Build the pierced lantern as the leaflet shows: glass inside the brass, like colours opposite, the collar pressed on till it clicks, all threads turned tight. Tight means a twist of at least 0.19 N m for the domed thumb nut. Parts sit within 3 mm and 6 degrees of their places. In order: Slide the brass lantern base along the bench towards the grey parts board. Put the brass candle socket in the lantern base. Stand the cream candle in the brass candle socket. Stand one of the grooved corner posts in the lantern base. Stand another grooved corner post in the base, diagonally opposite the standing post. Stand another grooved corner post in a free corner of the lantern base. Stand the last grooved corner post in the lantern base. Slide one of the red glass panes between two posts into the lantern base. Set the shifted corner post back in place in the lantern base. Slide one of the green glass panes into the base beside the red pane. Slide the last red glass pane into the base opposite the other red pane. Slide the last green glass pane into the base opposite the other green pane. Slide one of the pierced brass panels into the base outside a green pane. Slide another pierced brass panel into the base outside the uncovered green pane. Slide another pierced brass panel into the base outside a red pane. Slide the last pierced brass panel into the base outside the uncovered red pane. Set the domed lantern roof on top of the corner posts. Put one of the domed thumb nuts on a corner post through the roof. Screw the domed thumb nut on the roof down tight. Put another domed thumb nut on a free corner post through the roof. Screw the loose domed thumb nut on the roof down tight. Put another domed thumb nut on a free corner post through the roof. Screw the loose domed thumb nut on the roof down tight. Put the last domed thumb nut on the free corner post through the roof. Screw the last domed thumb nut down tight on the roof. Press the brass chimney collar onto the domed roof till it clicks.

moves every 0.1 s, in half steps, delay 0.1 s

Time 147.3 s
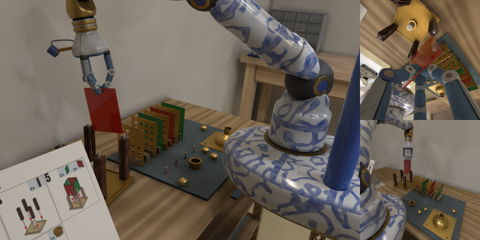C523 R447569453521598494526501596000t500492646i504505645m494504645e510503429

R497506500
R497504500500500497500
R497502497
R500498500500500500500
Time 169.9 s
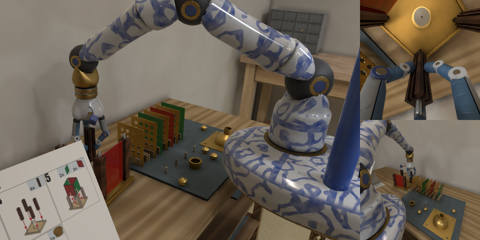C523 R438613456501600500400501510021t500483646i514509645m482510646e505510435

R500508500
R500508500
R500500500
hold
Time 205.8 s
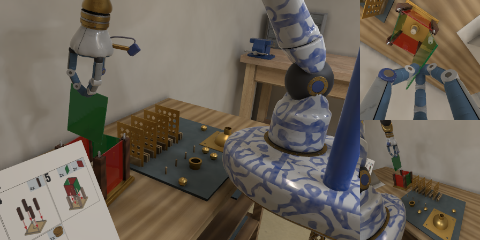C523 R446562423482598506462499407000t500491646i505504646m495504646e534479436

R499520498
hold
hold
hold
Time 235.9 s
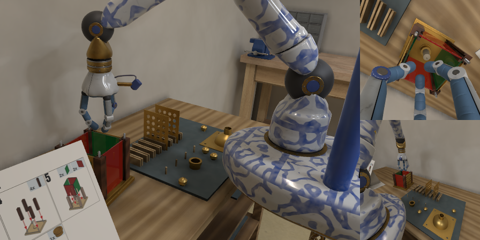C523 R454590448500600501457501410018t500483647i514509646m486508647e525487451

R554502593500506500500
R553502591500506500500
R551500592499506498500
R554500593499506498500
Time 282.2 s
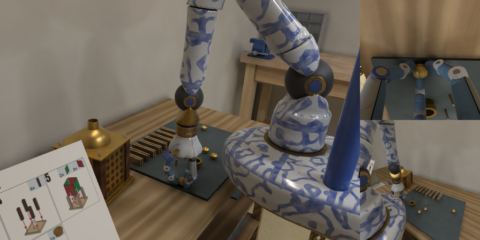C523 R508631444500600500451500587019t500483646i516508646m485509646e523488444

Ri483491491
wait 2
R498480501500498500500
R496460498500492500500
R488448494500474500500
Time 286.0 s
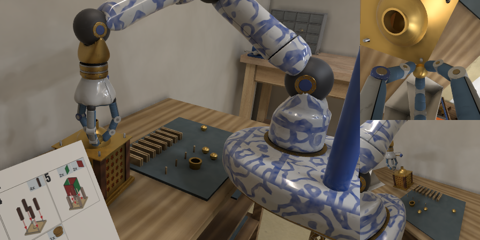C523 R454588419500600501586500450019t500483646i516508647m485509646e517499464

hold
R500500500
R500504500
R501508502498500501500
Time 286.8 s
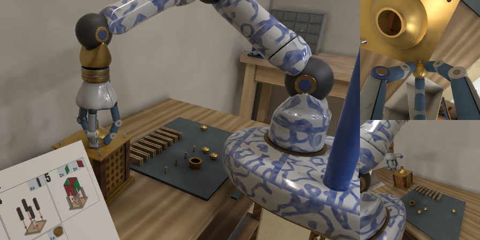C523 R455590419500600500586500450019t500483646i515509646m485509646e517500465

R501510502
R501510502
R502510499
R502510499
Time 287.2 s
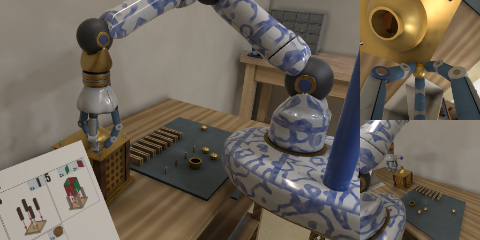C523 R455593419500600500586500450019t500483646i515509646m485509646e516501465

R500510500
R500510500
R500512500
R500512500
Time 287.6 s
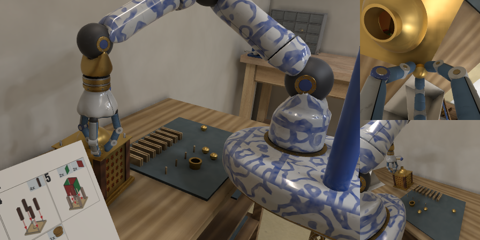C523 R455595419500600500586500450019t500483646i515509646m485508646e515502465

R502510499
R500498500
R500498500
hold
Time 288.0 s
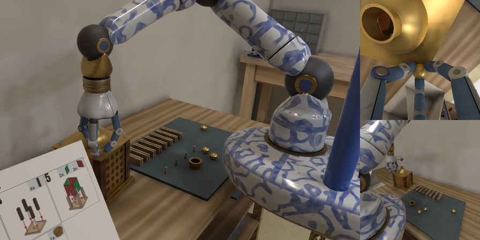C523 R455595419500600500586500450019t500483646i515508646m485508646e515502465

hold
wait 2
R502500499500534500500i484492492m516492492
R502500499500570500500
R502500499500596500500
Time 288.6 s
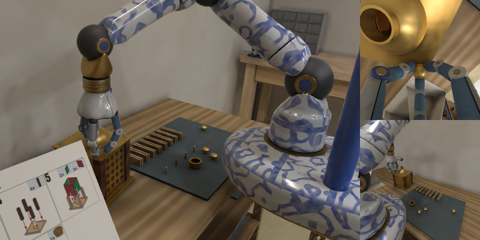C523 R455595419500600500577500436019t500482646i516508646m485509646e516500463

R502500499498612501500
R502500499498620501500
R502500499500622500500
R503500497500622500500
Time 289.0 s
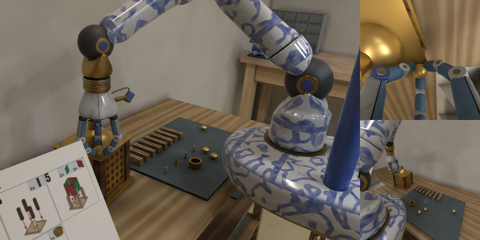C523 R455595419499600500506500400019t500483646i516508646m485509646e518495456

R503500497500622500500m515490492
R502500499500622500500e506488472
R500500497498622501500
R500500497498622501500
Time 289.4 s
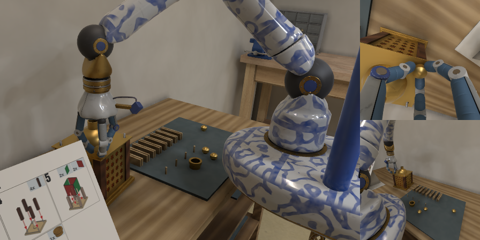C523 R455595419500600500425500433019t500483646i515508646m485509646e519492450

R500500497500622500500
R500500497500620500500
R500500497498622501500
R499500498498622501500
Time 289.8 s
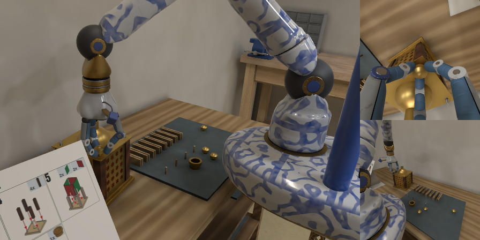C523 R455595419500600500401499517019t500483646i515508646m484509646e520490442

R500500500500620500500
R500500500500620500500
R500500500498622501500
R500500500498622501500
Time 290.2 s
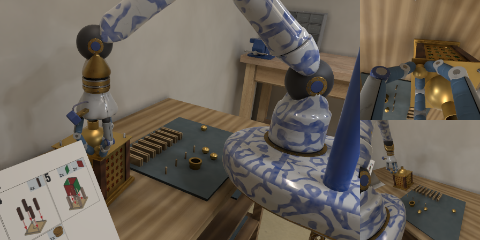C523 R455595419500600500451500587019t500483646i515508646m485509646e522489435

R500500500500622500500
R500500500500622500500
R500500500501622502500m516489490e504500473
R501500502501622502500
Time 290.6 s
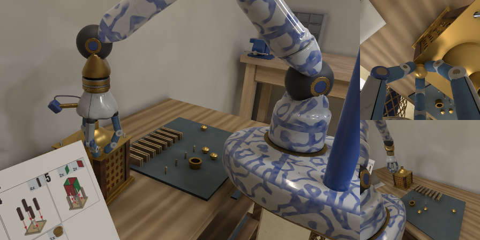C523 R455595419500600499538501592019t500483646i516508646m485509646e523489429

R501500502500620500500
R501500502500620500500
R503500500500612500500i483494491m515490491e508510443
R503500500500572500500
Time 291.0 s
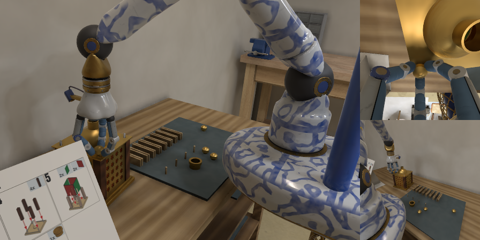C523 R455596419500600499596500529019t500483646i516508646m485508646e524490421

hold
R501498502500504500500
hold
hold
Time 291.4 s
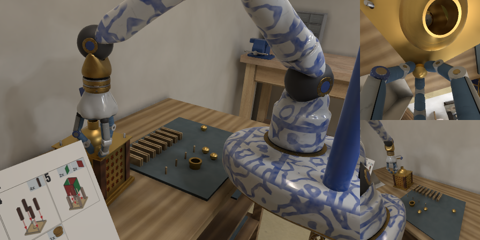C523 R455596419499600499600501507019t500483646i515508646m485508646e524490418

R501500502500486500500t500510496i487495494m511492494e501502489
R501500502502466499500t500503498i496498498m504497498
R502500499502432499500t500499500i501500500m500501500
R502500499500398500500t500499500i502500500m500502500
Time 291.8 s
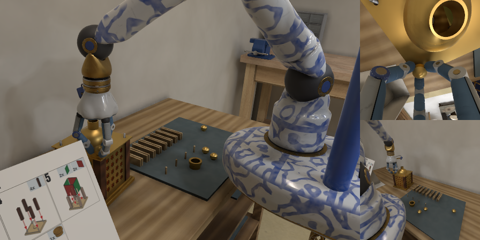C523 R455596419500600500597500525021t500481646i516509646m484508646e524490418

R500498500500382500500t500499500i501501500m499502500
R500498500500378500500t500498500i502501500m499502500
R500498500500378500500m498501500
R501500502500378500500
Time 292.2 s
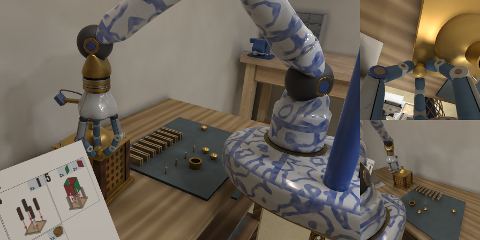C523 R455595419500600500544500590025t500479646i518510647m483510646e524489425

R500500500500380500500
R500498500499380498500m499501500
R500498500499378498500t500499500i501501500
R500498500500378500500
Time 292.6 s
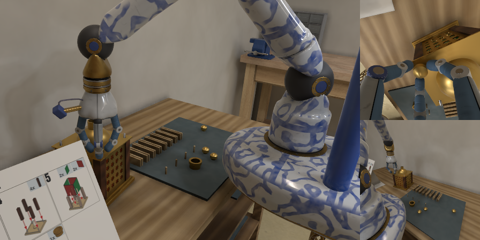C523 R455595419500600500458500591027t500478647i519510647m481511646e523489432

R500500500500380500500
R500500500502378499500
R500500500502378499500
R500498500500378500500
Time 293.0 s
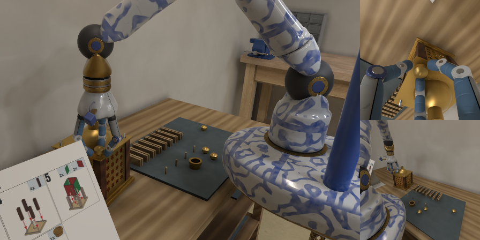C523 R455595419499600500403499523029t500477647i520511647m481511646e521489438

R500498500499380498500
R500500500499380498500
R500500500500378500500
R503500500500378500500
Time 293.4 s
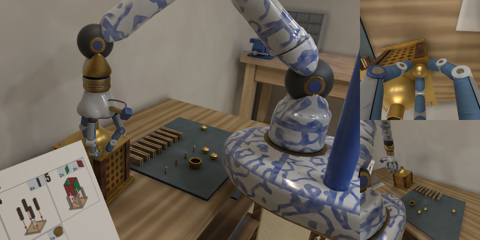C523 R455595419500600499421499439029t500477647i520511647m481511646e520490445

R502498499502378499500
R499498498502380499500
R500500500500378500500
R500500500500380500500
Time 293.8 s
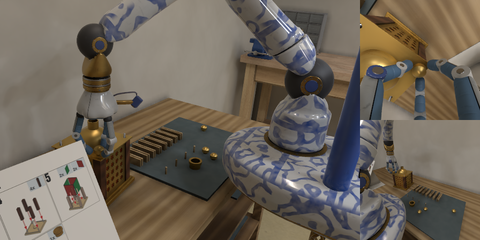C523 R455595419500600500499500400029t500477647i520511647m481511646e519493452

R500500500500380500500
R502500499500380500500
R500498500500378500500
R500498500502378499500
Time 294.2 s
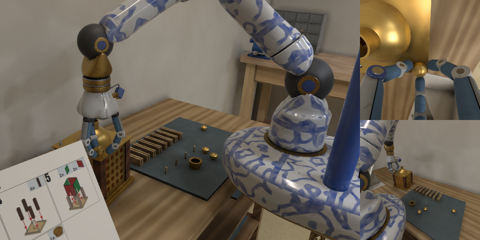C523 R455595419500600500577500436029t500477647i520511647m481511646e517496459

R500500500502378499500e489528537
R500500500500388500500
R501500502500430500500
R502500499500474500500
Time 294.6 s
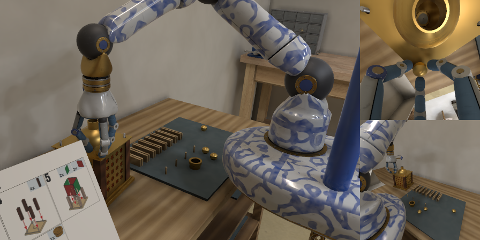C523 R455595419500600500599500513029t500477647i520511647m481511646e515501465

hold
R500500500
R501500502500500500500
hold
R500498500500508500500t500505500i496497500m504498500
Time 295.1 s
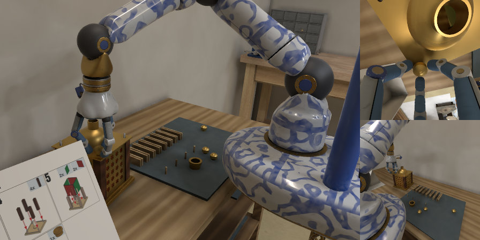C523 R455595419500600500598500519029t500477647i520511647m481511646e516501465

R500498500500520500500
R500500500500548500500t500505500i495497500m504498500
R500500500500586500500t500499500i499500500m504497500
R500500500498612501500t500499499m504497500
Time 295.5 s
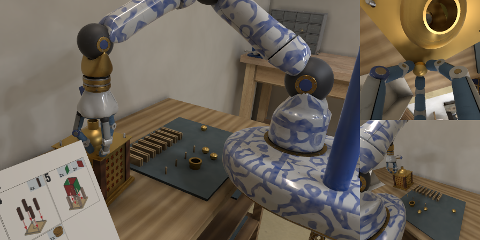C523 R455595419500600500600500493022t500480647i517509647m484509647e516499462

R500498500498620501500t500506498i494497497m503498498
R500498500500622500500t500511496i487493494m508495495e507482474
R501500502500622500500t500516493i483490491m514491491
R501498502500622500500t500516493m514490491
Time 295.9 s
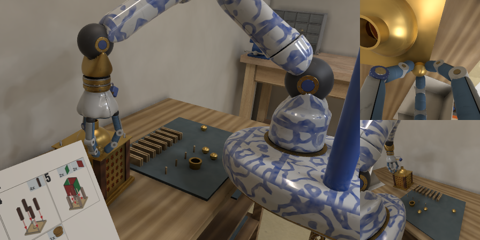C523 R455595419500600500558500419020t500481647i515509646m486509646e518495456

R501498502500622500500i486489491
R500498500500622500500i487489492m514489491
R503498500500620500500t500514494
R503498500500620500500
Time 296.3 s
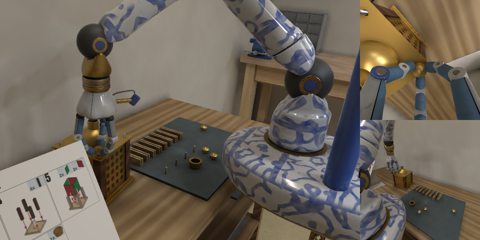C523 R455595419500600500472500404019t500481647i514509646m486509646e519492449

R503498500500622500500
R503498500498622501500
R503498500498620501500i487488492m514488491
R504498499500622500500
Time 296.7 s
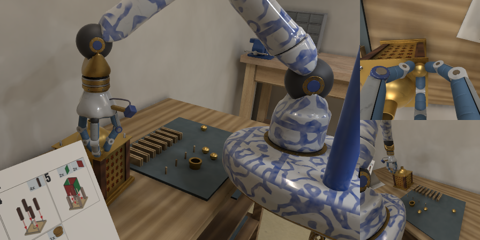C523 R455595419499600499408499462019t500481647i514509646m486509646e521490442

R503498497500622500500
R503498497500622500500i487487491
R503498497500622500500
R503498497500620500500
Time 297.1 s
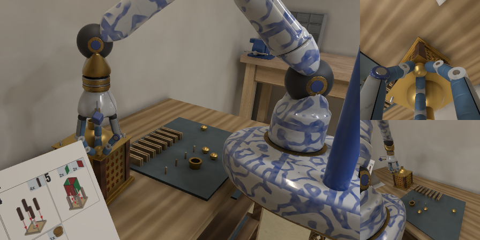C523 R455595419500600500412500548019t500481647i515509647m486509646e522489435

R503498497500620500500
R502498496500622500500
R500498497501622502500
R500498497501620502500i488487491
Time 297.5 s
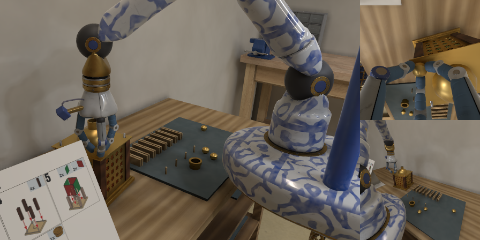C523 R455595419500600500483500599019t500481647i515509647m486509646e523489428

R500498497500620500500
R500498497500620500500
R500498497501622502500
R499498498501622502500i488487492m513487491
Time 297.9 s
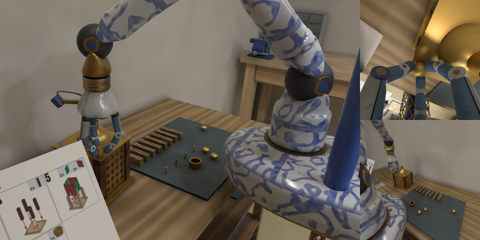C523 R455595419500600500566500575019t500481647i516508646m487509646e524489421

R499498498500622500500
R499498498500594500500e505510465
R497498500500546500500
Rt500515493i486489492m512486491
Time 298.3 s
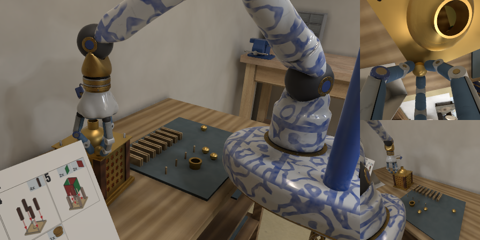C523 R455595419500600499600500510019t500481647i517507647m487509646e525491415

R498498501
hold
R500500500500500500500
hold
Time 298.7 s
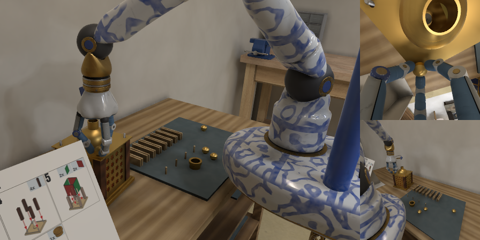C523 R455595419500600499600500507019t500482647i517507647m487508646e525491415

hold
Ri485490492m511487491
R500500500500500500500
hold
hold
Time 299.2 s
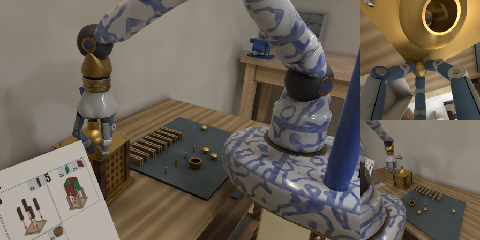C523 R455595419500600499600500507019t500482647i517507647m487508646e525491415

hold
R498498501500486500500t500510495i489493494m509491494
R498496501500466500500t500503499i497498499m502497499
R498498501500430500500t500499500i501500500m500501500
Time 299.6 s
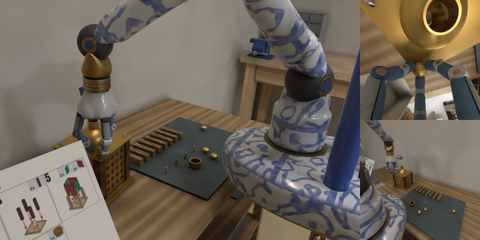C523 R455595419500600499599500511019t500481647i517508647m486508646e525491415

R498498501500398500500t500499500i502499500m500501500
R498498501500382500500t500498500i502499500m499501500
R501500502500378500500t500497500i502500499m499501499
R501500502500378500500t500497500i502501499m499502499
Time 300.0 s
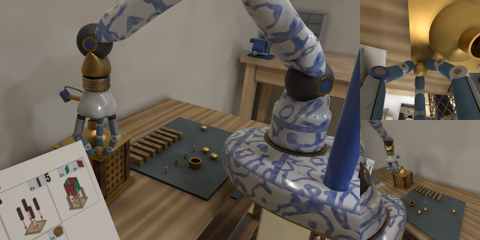C523 R455595419500600500563501578025t500479647i519509647m483509647e524489422

R500500500500380500500
R500500500500380500500
R500500500500380500500m499500500
R500500500500378500500i500501500
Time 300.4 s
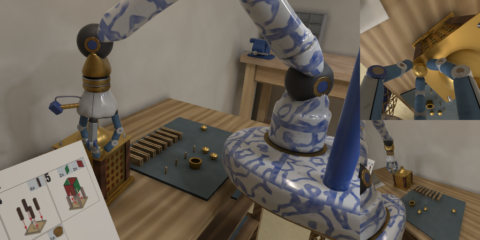C523 R455595419499600500479500598028t500477647i521510646m482511646e523488429

R500500500502378499500m499500500
R500498500502380499500i499501500
R502498499499378498500m499501500
R503500500499378498500m499501501
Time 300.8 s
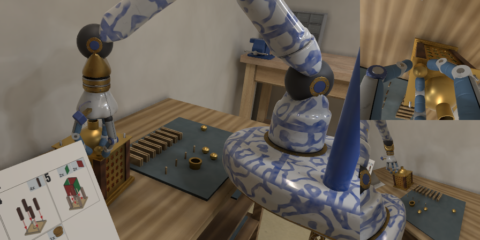C523 R455595419499600500411499545029t500477647i520511646m481511646e522489435

R501500502500378500500
R500500500500380500500
R500500500502380499500
R500500500502378499500
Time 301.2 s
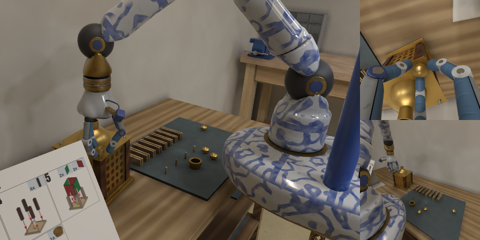C523 R455595419499600500409499458030t500477647i520511646m480512647e521490442

R500500500500380500500
R500500500499380498500
R500500500502378499500
R500500500500378500500
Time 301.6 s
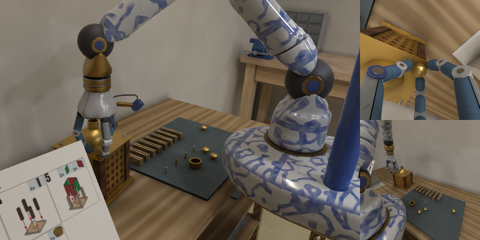C523 R455595419500600500476500403030t500477647i520511646m480512647e519492449

R502500499500380500500
R500500500500380500500
R500500500502378499500
R500500500502378499500
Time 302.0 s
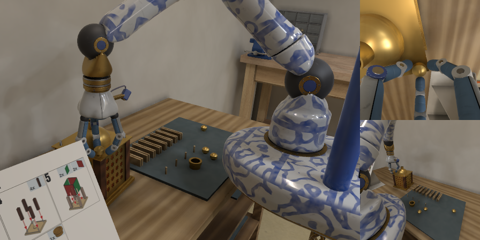C523 R455595419499600500551500414030t500477647i520511646m480512647e518494454

R500500500500378500500
R500500500500378500500
R503500500500388500500
R500500500500430500500
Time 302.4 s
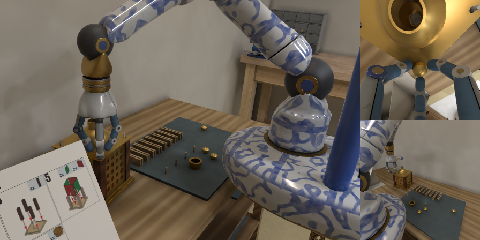C523 R455595419499600500600501498030t500477647i520511646m480512647e516499462

R500500500500474500500
hold
hold
R501498502500514500500t500504500i498499500m503498500e500502503
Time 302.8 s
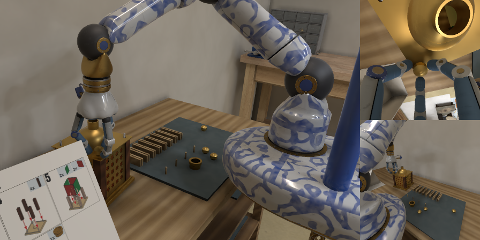C523 R455595419499600500598501519030t500477647i520511646m480512647e516500463

R501498502500534500500t500506500i496498500m505497500
R500500500500568500500t500506500m505497500
R500500500500602500500t500501499i496498500m505497499
R502500499500618500500t500503499i499500500m501499499
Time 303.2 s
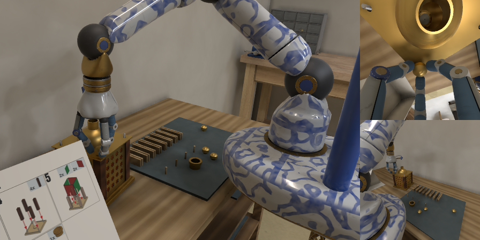C523 R455595419500600500599500483022t500481648i518510647m485509647e517498460

R500500500498622501500t500508497i493497497m506496497
R500498500498622501500t500513494i487493493m512492493
R501498502500622500500t500516493i483490491m516490491
R503498500500620500500
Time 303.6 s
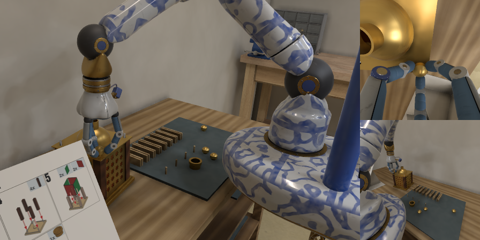C523 R455595419499600500548500412020t500482647i516510646m486509646e518494453

R503498500500620500500i485490491
R503498500500622500500
R502498499500622500500
R502498499500622500500
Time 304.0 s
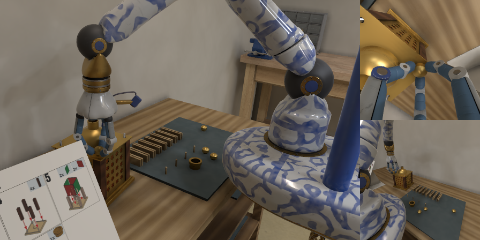C523 R455595419500600500472500404019t500482647i515510646m485509646e520491448

R502498499498622501500
R502498499498620501500
R502498499500620500500
R502498499500622500500i486489491
